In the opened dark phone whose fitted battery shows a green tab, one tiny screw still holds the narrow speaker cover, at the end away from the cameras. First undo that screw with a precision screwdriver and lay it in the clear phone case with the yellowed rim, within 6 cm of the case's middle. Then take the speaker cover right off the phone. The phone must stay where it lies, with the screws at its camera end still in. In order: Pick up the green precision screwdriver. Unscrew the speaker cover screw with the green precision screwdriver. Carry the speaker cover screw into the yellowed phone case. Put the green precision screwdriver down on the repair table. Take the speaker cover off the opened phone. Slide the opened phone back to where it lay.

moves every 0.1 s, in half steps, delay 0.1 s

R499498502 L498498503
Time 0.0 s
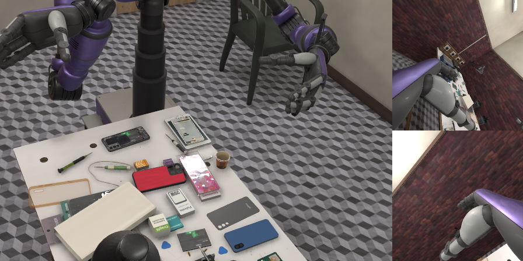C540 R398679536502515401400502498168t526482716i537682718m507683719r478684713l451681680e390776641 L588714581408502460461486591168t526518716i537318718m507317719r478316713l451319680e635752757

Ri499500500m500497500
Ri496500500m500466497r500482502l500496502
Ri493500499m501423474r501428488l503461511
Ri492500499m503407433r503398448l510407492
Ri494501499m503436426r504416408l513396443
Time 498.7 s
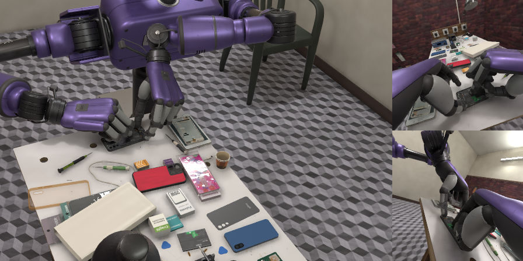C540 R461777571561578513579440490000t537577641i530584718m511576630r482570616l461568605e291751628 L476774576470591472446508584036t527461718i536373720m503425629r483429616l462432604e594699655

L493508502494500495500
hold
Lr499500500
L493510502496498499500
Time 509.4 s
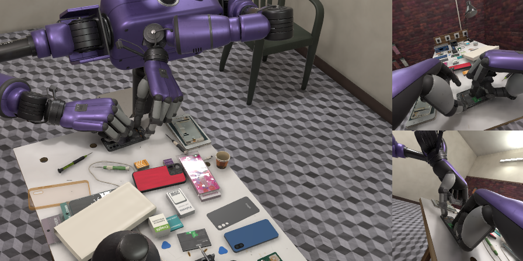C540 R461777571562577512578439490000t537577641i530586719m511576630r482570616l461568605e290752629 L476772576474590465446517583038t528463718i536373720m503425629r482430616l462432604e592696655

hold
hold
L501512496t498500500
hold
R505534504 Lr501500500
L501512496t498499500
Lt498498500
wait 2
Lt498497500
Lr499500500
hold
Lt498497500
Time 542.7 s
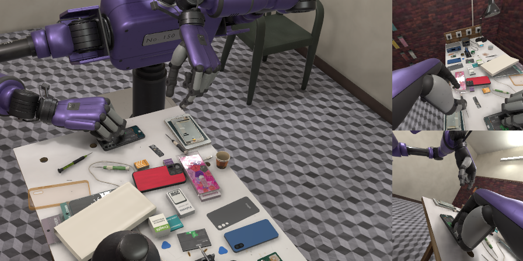C540 R454776571560579513580440490000t537577641i530584718m511576630r482570616l461568605e289755633 L505731573467592476438498578028t526456718i527380719m511424629r483430616l462431604e613676676

hold
Ri499500500 L499498502
L499496502500500500500
hold
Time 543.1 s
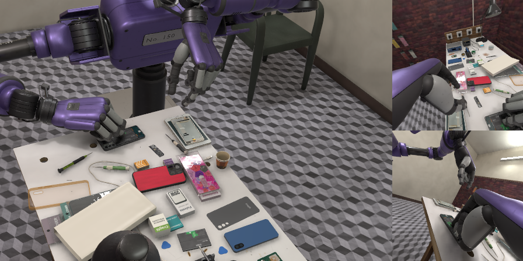C540 R454776570560579513580441490000t537577641i530584718m511576630r482570616l461568605e289755633 L506731573467592477438497578028t526456718i527380719m511424629r483430616l462431604e613676676

hold
R503502502
R507502500
R510504500
R510504500
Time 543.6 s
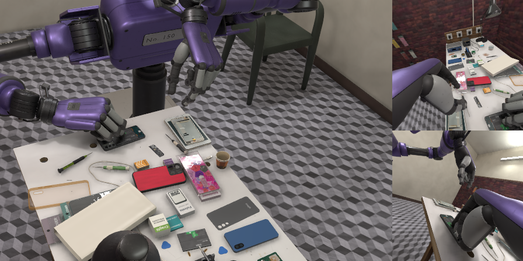C540 R455776570560579513580441490000t537577641i530583718m511576630r482570616l461568605e289755633 L506731573467592477438497578028t526456718i527380719m511424629r483430616l462431604e613676676

R510504500
R512504501i499501500
R512504501
R512504501
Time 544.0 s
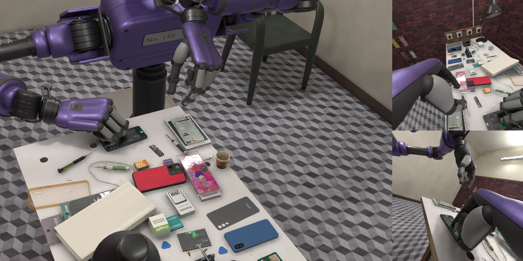C540 R457776570560579513580441490000t537577641i530582717m511576630r482570616l461568605e290753630 L506731573467592477438498578028t526456718i527380719m511424629r483430616l462431604e613676676

R510504500i499504501
R507504500
Ri499505502
hold
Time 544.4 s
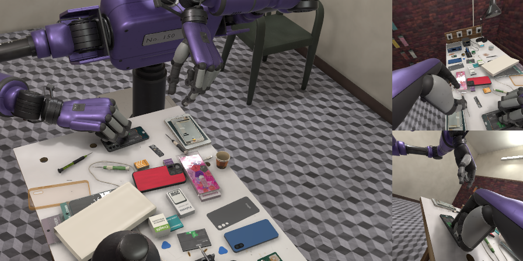C540 R459776569560579513580441490000t537577641i531581717m511576630r482570616l461568605e290752629 L506731573467592477438498578028t526456718i527380719m511424629r483430616l462431604e613676676

Ri499505502
hold
hold
R499500504 Lt500504500i499496500
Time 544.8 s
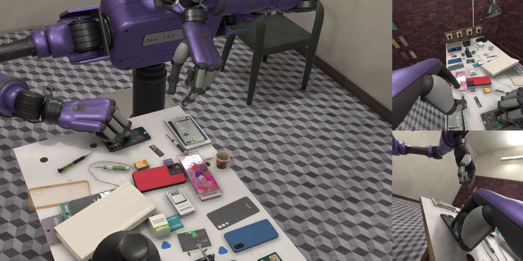C540 R459776569560579513580441490000t537577641i530585718m511576630r482570616l461568605e290752629 L506731573467592477438497578028t526456718i527380719m511424629r483430616l462431604e613676676

R498496506i499500500 Lt500512500i499488500
R498488506e511494478 Lt500520500i499480500
R499480504 Lt500524500i500476500
R499464502i500499500 Lt500525500i500476500
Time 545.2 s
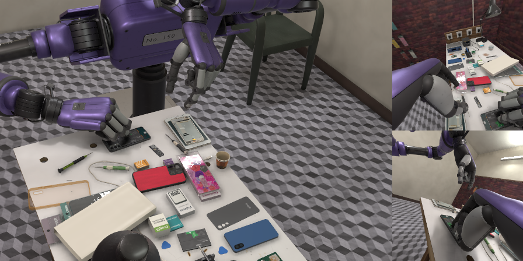C540 R459775570560579513580441490000t537577641i530585718m511576630r482570616l461568605e290753629 L506731573467592477438497578052t526472718i526364720m511424629r483430616l462431604e613676676

R497448500
R482432491i500499500
R463424483
R448426476 L499500502
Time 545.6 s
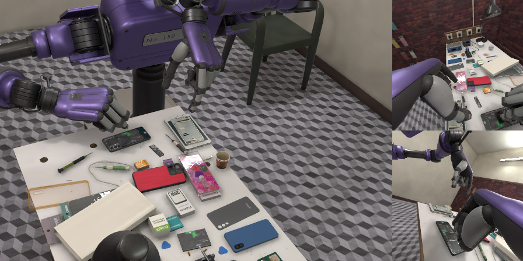C540 R454761568560579512580441490000t537577641i530583718m511576630r482570616l461568605e290752629 L506731573467592477438497578082t526493718i526344720m511424629r483430616l462431604e613676676

R440430473
R437434471e510496480
R437434471e511492476
R434432471
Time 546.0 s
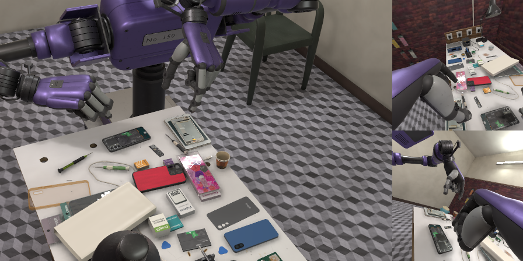C540 R443748562561579512580440490000t537577641i530582717m511576630r482570616l461568605e290754630 L506731573467591477438497578083t526493718i526344720m511424629r483430616l462431604e613676676

R436434472
R445442474
R454450478
R462458484
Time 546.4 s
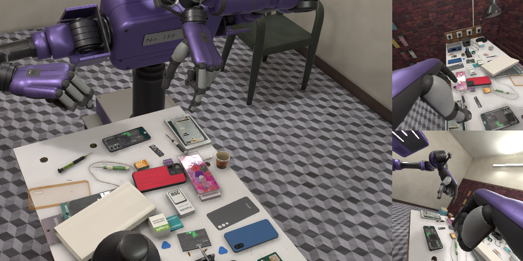C540 R430735556561578512579440490000t537577641i530582717m511576630r482570616l461568605e290753629 L506731573467591477438497578083t526493718i526344720m511424629r483430616l462431604e613676676

R471468488
R485482494
hold
R499500502
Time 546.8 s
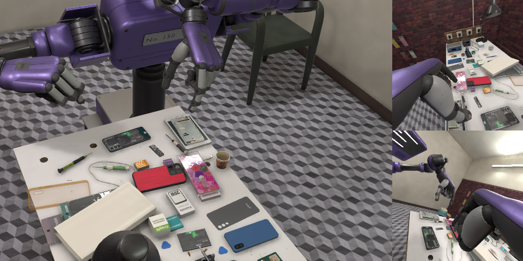C540 R425729553561579513580440490000t537577641i530582717m511576630r482570616l461568605e291751627 L506731573467592477438497578083t526493718i526344720m511424629r483430616l462431604e613676676

hold
hold
Rt500501507i498517505m500500507r500500501
Rt497487550i498544508m498504534r500497522l501496509
Rt492446575i502577505m496540572r497521569l501500546
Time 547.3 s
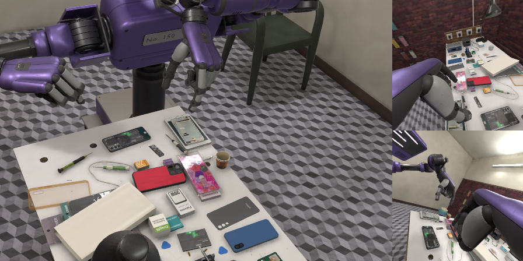C540 R425730553560579513580441490000t537578646i529591720m511576635r482570618l461568605e291751627 L506731573467592477438497578083t526493718i526344720m511424629r483430616l462431604e613676676

Rt491415561i505572499m496593576r496575591l495543580
Rt494421524i503550495m498587548r496603567l486601565
Rt498461501i505527493m500554512r499579523l488601526
Rt499484497i504513496m501525500r501535500l497564493
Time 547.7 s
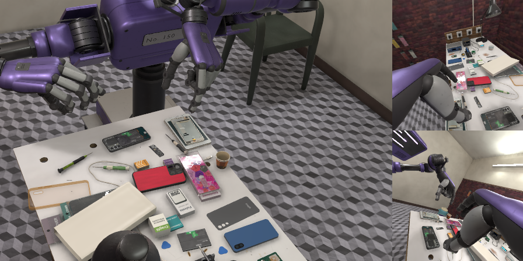C540 R425730554560579513580441490140t527497719i533669722m506658719r478639714l454614689e291750627 L506731573467592477438497578083t526493718i526344720m511424629r483430616l462431604e613676676

Rr500519497l502523490
Rm500509500r500512499l502510495
hold
hold
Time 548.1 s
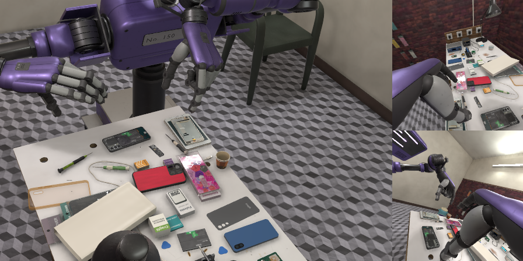C540 R425730553560579513580441490168t526482716i536675720m507682719r478683713l451679681e291750627 L506731573467592477438497578083t526493718i526344720m511424629r483430616l462431604e613676676

hold
hold
hold
hold
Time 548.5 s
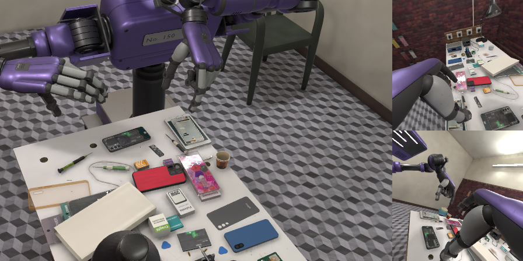C540 R425730553560579513580441490168t526482716i536675720m507683719r478684713l451681680e291750627 L506731573467592477438497578083t526493718i526344720m511424629r483430616l462431604e613676676

hold
hold
hold
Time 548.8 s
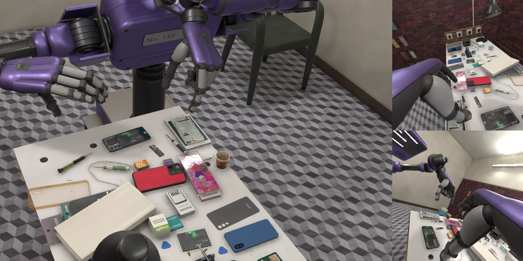C540 R425730553560579513580441490168t526482716i536675720m507683719r478684713l451681680e291750627 L506731573467592477438497578083t526493718i526344720m511424629r483430616l462431604e613676676

hold
hold
hold
hold
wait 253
done
